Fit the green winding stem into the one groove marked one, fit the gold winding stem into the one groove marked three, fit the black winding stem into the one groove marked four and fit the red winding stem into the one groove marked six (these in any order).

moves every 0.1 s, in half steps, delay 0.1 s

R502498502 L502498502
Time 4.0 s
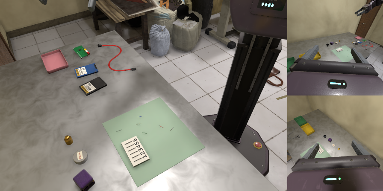C545 R452553378479560423402489518110e515517492 L578577305403518514514498599110e704577344

R502502502
R502512498
R502530494502500498500e480514496
R504552488504500496500e468526493
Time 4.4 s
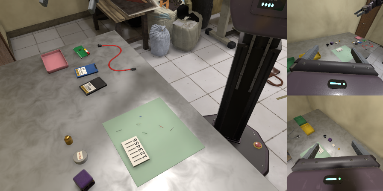C545 R452556377479561424402489518110e513518492 L578577305403518514514498599110e704577344

R508572482508498494500e458532489
R515590478510496494500e450538481
R527606473514494494500e445546477
R541618467518490496500e439550469
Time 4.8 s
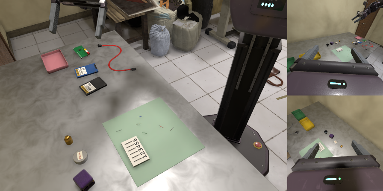C545 R455576372484568428401492514110e503527489 L578577305403518514514498599110e704577344

R557626465522486499500e435552456
R571628468526480503500e435552446
R585624470530472507500e435550438
R593616476532468511500e438548429
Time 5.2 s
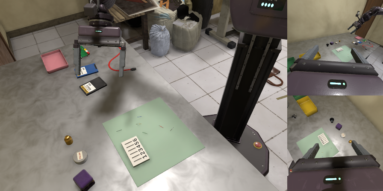C545 R469604364494580441401490497110e489538478 L578577305403518514514498599110e704577344

R594606486532464517500e442548421
R590594494532458521500e450538417
R580578502529456523500
R570566510527456525500
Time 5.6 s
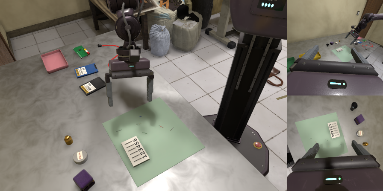C545 R490628362496593462411479459110e478546461 L578577305403518514514498599110e704577344

R558552511523458527500e472520419
R546540513519460526500e478510425
R532526511515464524500e485504436
R522518511514470520500e491504444
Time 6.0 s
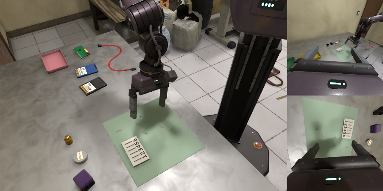C545 R499635364488595473430472434110e473549446 L578577305403518514514498599110e705577344

R516512508510478514500e495502458
R508506506506486508500e497500476
hold
hold
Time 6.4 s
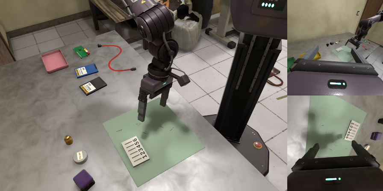C545 R501637365484596476440471425110e472549440 L578577305403518514514498599110e705576344

hold
hold
R502500500500500502500
R502498502
hold
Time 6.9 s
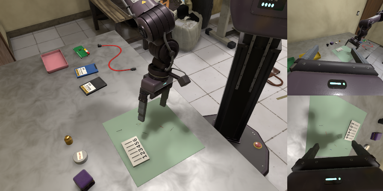C545 R501637365483596476441471425110e472549440 L578577305403518514514498599110e705576344

hold
R502502502500500498460
R508520504502500498460
R512538508504498496460
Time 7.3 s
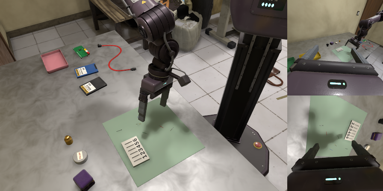C545 R502640365484596477440472425102e472550439 L578577305403518514514498599110e705576344

R514544508512498490500
R514542508520500484460
R512538506524500483460
R510530504522500485460
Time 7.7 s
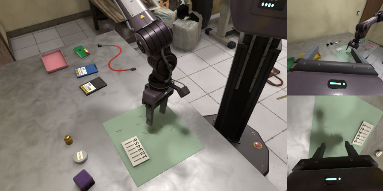C545 R504649366494599490439488422051e472552431 L578577305403518514514498599110e705577344

R508522506518500488460
R504514506512500492472
R502506502
R502502502
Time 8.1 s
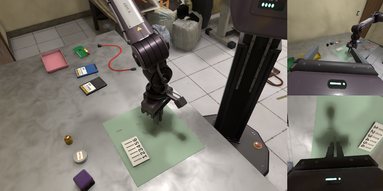C545 R505653367500600500438500421008e472554426 L578577305403518514514498599110e705576345

R500500502500500500500
hold
R502498500
R510504494
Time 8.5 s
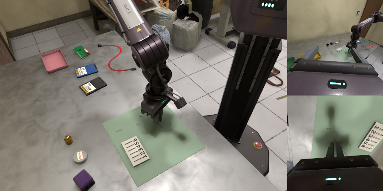C545 R505653367500600500438500421008e472554426 L578577305403518514514498599110e705576345

R516510488
R514512490
R510512494
R504510498500500500500
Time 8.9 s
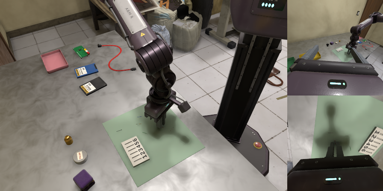C545 R508656364500600500438500421008e473555422 L578577305403518514514498599110e705576344

R502506500
R504502504
R504500506500502500500
R504500508500510500500
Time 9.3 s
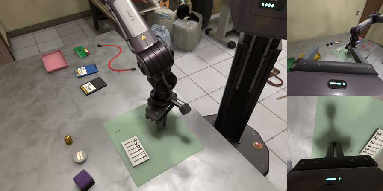C545 R508656365500600500438500422008e473556422 L578577305403518514514498599110e705576345

R506500508500518500500e500496496
R508498508500526500500
R510498508500532500500
R512500510500536500500
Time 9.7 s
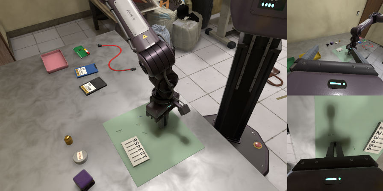C545 R510656366500600500424500435008e473556422 L578577305403518514514498599110e705576345

R512500510500534500500
R514500510500524500500
R514500510500514500500
R516500510
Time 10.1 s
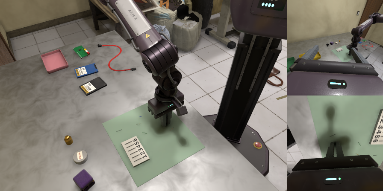C545 R513656368500600500413500451008e473556422 L578577305403518514514498599110e705576345

R518500510
R516500508500506500500
R516500508500516500500
R514498506500526500500
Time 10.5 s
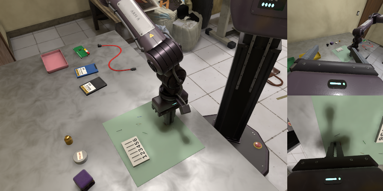C545 R516657370500600500410500456008e473557422 L578577305403518514514498599110e705576344

R512500506500532500500
R512500506500534500500
R514498504500536500500
R514498502500536500500
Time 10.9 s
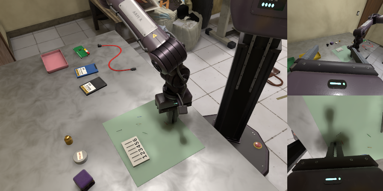C545 R519656370500600500401500484008e473558421 L578577305403518514514498599110e705576344

R514500502500536500500
R512500502500536500500
R512498500500536500500e502500486
R512498498500536500500
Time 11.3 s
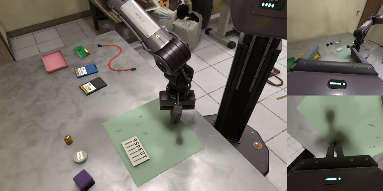C545 R522657370501600500400501509008e474559419 L578577305403518514514498599110e705577344

R512498498500536500500
R514500498500536500500
R512500496500534500500
R510500496500534500500
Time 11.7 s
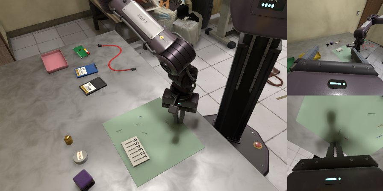C545 R525657369501600500408501539008e475561417 L578577305403518514514498599110e705577344

R510498496500536500500
R512498496500536500500
R512500494500536500500
R510500492500536502500
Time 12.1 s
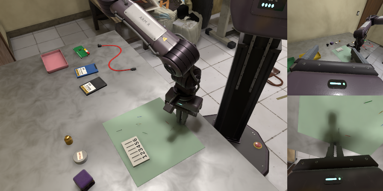C545 R527657368501600500420501560008e475562415 L578577305403518514514498599110e705577344

R508498492500536502500
R508498492500536500500
R508500492500534500500
R506500492498532500500
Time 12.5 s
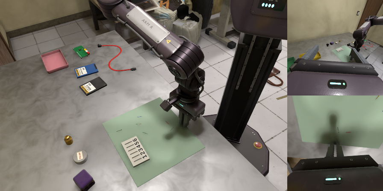C545 R528657366500600500439500580008e476564412 L578577305403518514514498599110e705577344

R504498494498526500500e502496490
R504498496500516500500
R504498494
hold
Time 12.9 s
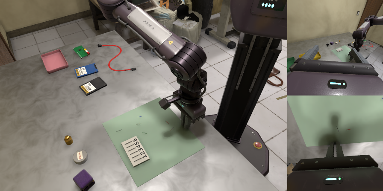C545 R529656364500600500451500587008e477564410 L578577305403518514514498599110e705577345

R502500502
R508498510
R514496516
R514498514
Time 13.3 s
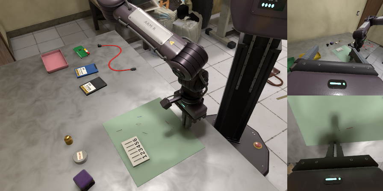C545 R531656366500600500450500587008e477564410 L578577305403518514514498599110e705577345

R510502510
hold
R502502502
R500500500
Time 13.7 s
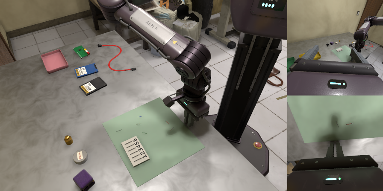C545 R532657367500600500450500587008e477564410 L578577305403518514514498599110e705577344

R498500500
R496500500
R496500500
hold
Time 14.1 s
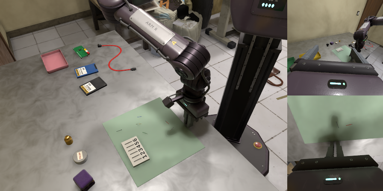C545 R532657366500600500450500587008e477564410 L578577305403518514514498599110e705577344

R498500502
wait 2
R500492502
R500484502500502500500e500486492
R498482502500510500500e498478492
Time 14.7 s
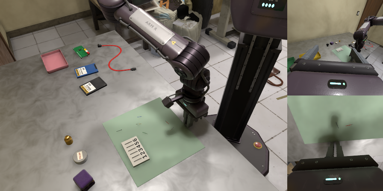C545 R532656366500600500451500587008e477563410 L578577305403518514514498599110e705577344

R494486502500518500500e498484498
R490490502500528500500e498492504
R486494502500536500500
R486496502500538500500
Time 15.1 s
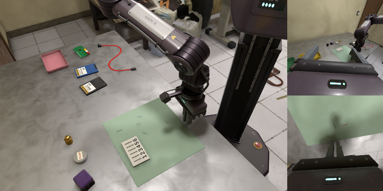C545 R529653366500600500470500595008e476561411 L578577305403518514514498599110e705577345

R486496502500536500500
R486496502500536500500
R486496502500538500500
R486498502500538500500
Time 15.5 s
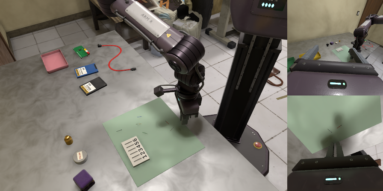C545 R527653366500600500494500600008e475560414 L578577305403518514514498599110e705577345

R486498502500536500500
R484498502500536500500
R484498502500538500500
R486498502500538500500
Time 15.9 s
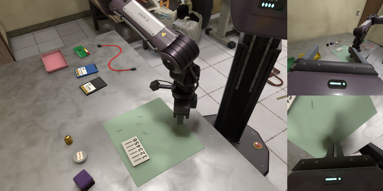C545 R523652366501600500523500597008e475560417 L578577305403518514514498599110e705576345

R488498502500536500500
R486498500500536502500
R486498500500536502500
R486500502500538500500e498496506
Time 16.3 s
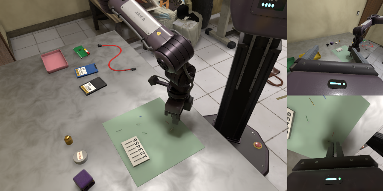C545 R520652366500600500550500587008e474561419 L578577305403518514514498599110e705576345

R486500502500538500500e498494504
R486500500500536500500
R486500502500534500500
R490500504500528500500
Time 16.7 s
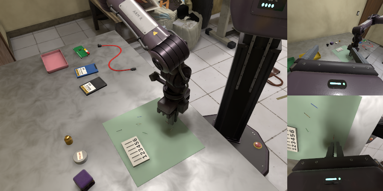C545 R516652366500600500574500567008e474560421 L578577305403518514514498599110e705577344

R494500502500518500500
R498500502500508500500
hold
hold
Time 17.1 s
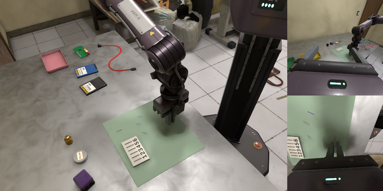C545 R516653366500600500580500560008e474560421 L578577305403518514514498599110e705577344

R494506508
R488512516500498500500
R490512516
R494512512
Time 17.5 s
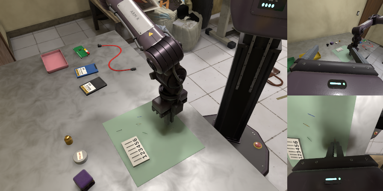C545 R514654368500600500579500561008e473560424 L578577305403518514514498599110e705577344

R498512506
R500508502
R500504500
hold
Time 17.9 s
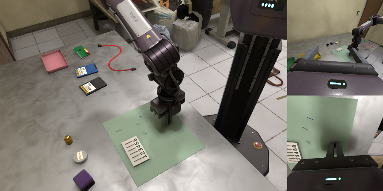C545 R513657369500600500579500561008e473561424 L578577305403518514514498599110e705577344

hold
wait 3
R504502502
R506502504
R510502508
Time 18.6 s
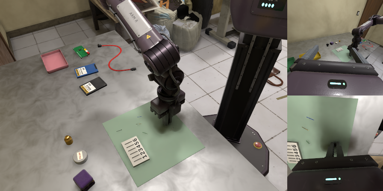C545 R514657369500600500579500561007e474561424 L578577305403518514514498599110e705577344

R514502510500498498500
R516502514500496498500
R518500516500492500500
R516502514502480500500
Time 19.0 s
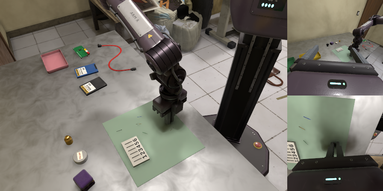C545 R516657371500600500577500563008e473561425 L578577305403518514514498599110e705577345

R510502512502470498500
R510502512500464498500
R512502514500462500500
R512502516500462500500
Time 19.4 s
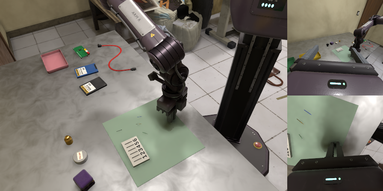C545 R518657373500600500556500583008e473561425 L578577305403518514514498599110e705577344

R508502516500462500500
R506500516502462500500e498492498
R504500514502462500500
R504502514500462500500
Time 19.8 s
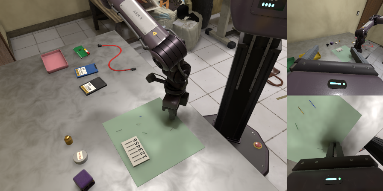C545 R519657376500600501533500594008e473560426 L578577305403518514514498599110e705576345

R504502514500464498500
R504502518500464498500
R504502518500462500500
R502502518502462500500
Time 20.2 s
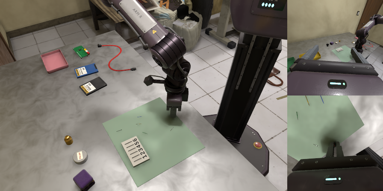C545 R520657379500600500505500600008e473559428 L578577305403518514514498599110e705576344

R498500514502462500500
R498500516500462500500
R496502516500464500500
R496502516500464500500
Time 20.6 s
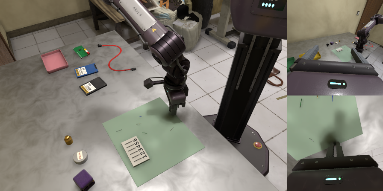C545 R519657381500600500473500596008e473559431 L578577305403518514514498599110e705576344

R496502516500464500500
R496502516502466500500
R494502514502472500500
R494502510500484500500
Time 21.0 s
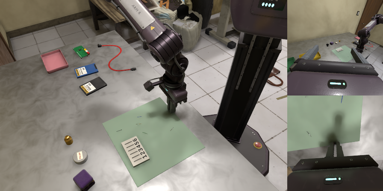C545 R518657383500600500453500588008e473558434 L578577305403518514514498599110e705576344

R496502510500494500500
hold
R500500506
R508500506
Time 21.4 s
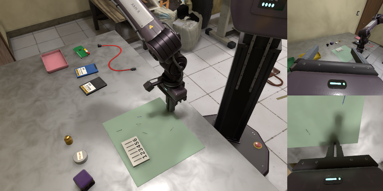C545 R518657385500600500450500587008e473557435 L578577305403518514514498599110e705576344

R518498506
R520500508
R514500506
R508502504
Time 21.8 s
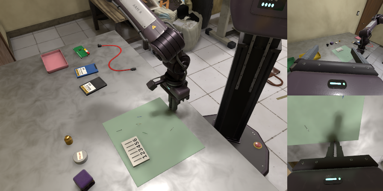C545 R521657386500600500450500587008e473558434 L578577305403518514514498599110e705576344

hold
R498500500
hold
R496500500
